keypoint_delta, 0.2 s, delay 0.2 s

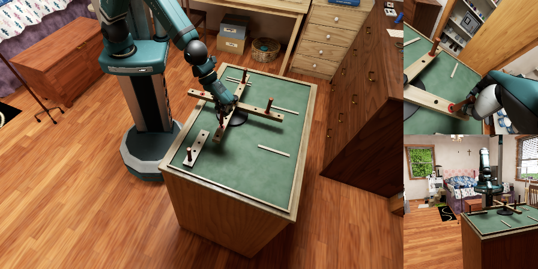R 70 599 561, -1 100 -2, 76 0 -65, 4, tips 15 33 124, 16 60 125, 7 44 63. Base. Camera 767, -1 79 61, 100 1 0

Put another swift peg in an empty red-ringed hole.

R504505500503500496496500502t502514495i502487495m500500500 B500500500
